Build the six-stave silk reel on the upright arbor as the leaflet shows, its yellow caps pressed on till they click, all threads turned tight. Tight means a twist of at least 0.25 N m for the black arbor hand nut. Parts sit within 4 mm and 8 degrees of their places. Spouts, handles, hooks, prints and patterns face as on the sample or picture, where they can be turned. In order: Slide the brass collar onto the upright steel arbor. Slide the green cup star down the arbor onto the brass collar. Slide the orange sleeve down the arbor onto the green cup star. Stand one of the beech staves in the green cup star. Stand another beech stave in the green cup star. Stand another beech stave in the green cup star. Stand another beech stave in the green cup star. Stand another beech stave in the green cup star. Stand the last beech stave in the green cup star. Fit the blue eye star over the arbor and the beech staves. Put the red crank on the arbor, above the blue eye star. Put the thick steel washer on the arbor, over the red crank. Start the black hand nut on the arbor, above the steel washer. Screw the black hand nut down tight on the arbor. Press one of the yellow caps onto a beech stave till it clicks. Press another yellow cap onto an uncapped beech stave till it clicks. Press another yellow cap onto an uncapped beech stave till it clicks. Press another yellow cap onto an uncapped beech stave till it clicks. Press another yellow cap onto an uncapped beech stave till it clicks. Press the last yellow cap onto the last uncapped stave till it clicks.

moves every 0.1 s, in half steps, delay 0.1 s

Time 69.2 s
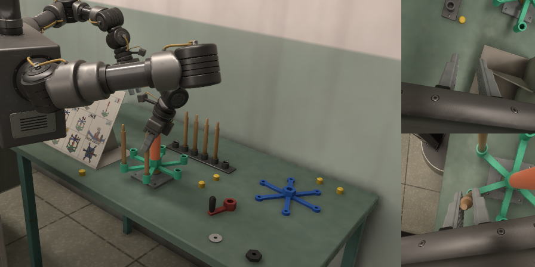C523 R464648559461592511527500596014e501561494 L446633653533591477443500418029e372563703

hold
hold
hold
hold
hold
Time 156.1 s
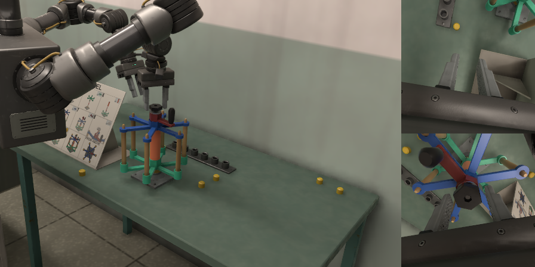C523 R470623585500600500413500450052e488534529 L450634648532591475437500423028e377564700

R500500498500382500500e492488500
R500500500500382500500
R500500500500384500500
R500500500500382500500e492488502
R500500500500382500500
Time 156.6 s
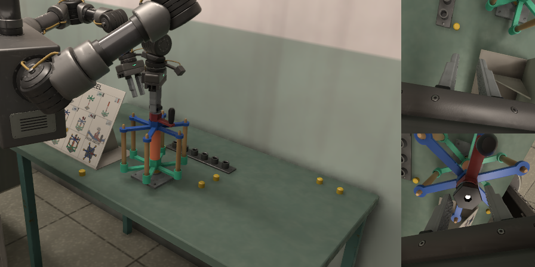C523 R470623585500600500493500400052e486531529 L450634648532591475437500423028e377564700

R500498500500382500500
R498500500500382500500
R500500500500382500500e490488502
R500500500500382500500
R500498498500382500500
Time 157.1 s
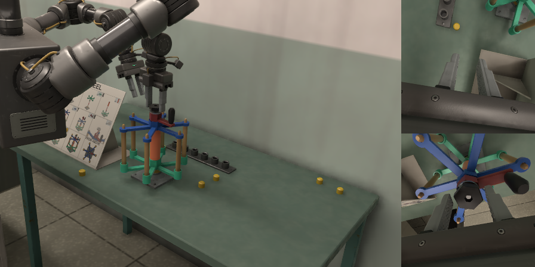C523 R470623585500600500580500440052e485529529 L450634648532591475437500423028e377564700

R500498500500384500500e490488500
R500500500500382500500
R500500500500382500500
R500500500500382500500
R500500498500382500500e490486502
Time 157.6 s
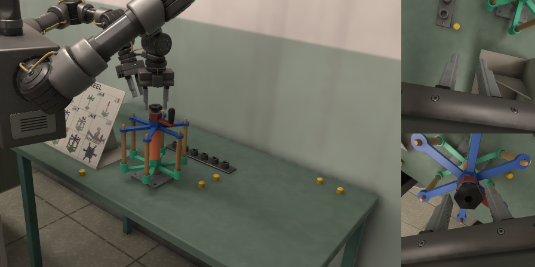C523 R470623585500600500594500533052e482526530 L450634648532591474437500423028e377564700

R500500498500382500500
R500498500500382500500
R498500500500390500500
R500500500500406500500e490490504
R500500500500434500500
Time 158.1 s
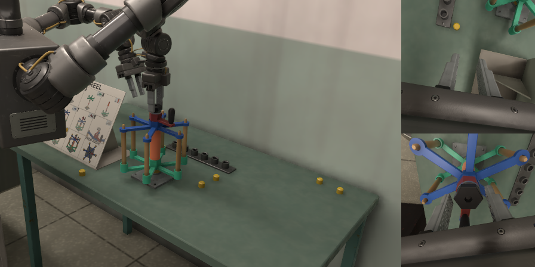C523 R470623585500600500528500596052e480524530 L450634648532591475437500423028e377564700

R500498500500464500500
hold
hold
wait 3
R500502500
hold
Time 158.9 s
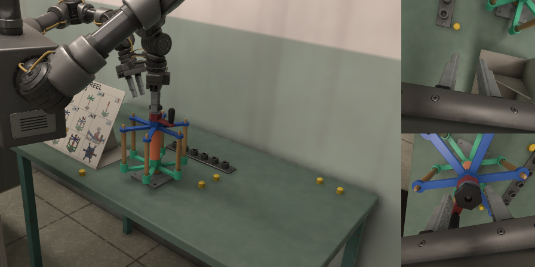C523 R470623585500600500506500600052e479522530 L450634648532591475437500423028e377564700

R500502500
hold
hold
R498500500500500500460
R500500500500500500460
R500500500500500500460
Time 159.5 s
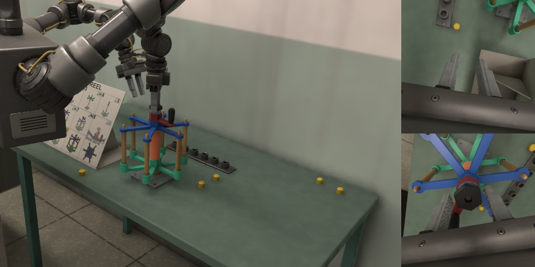C523 R470623585500600500506500600051e480523530 L450634648532591475437500423028e377564700

R500500500500500500460
R500500498500500500490
R500500498500500500490
R500500498500516500490
R500500498500542500500
R500500498500574500500
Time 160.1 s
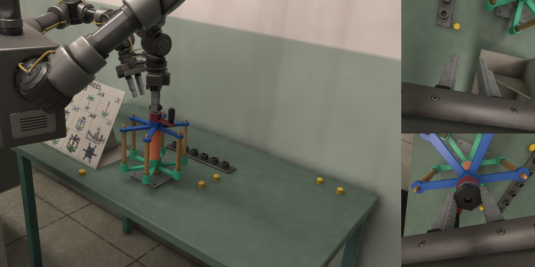C523 R470623585500600500508500600037e480523530 L450634648532591474437500423028e377564701

R500500498500598500500
R500500498500614500500e506508498
R500498498500618500500
R500498498500618500500
R498498498500618500500
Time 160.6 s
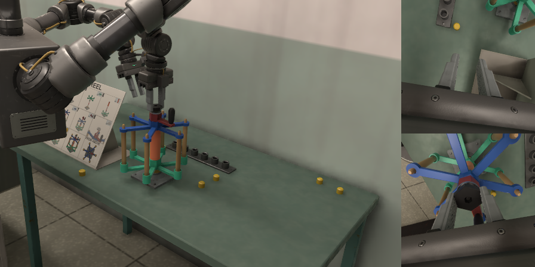C523 R470623586500600500576500565037e481525530 L450634648532591474437500423028e377564701

R498498498500620500500e506508498
R498498498500620500500
R498498498500620500500
R498498498500618500500e508508498
R498498498500618500500
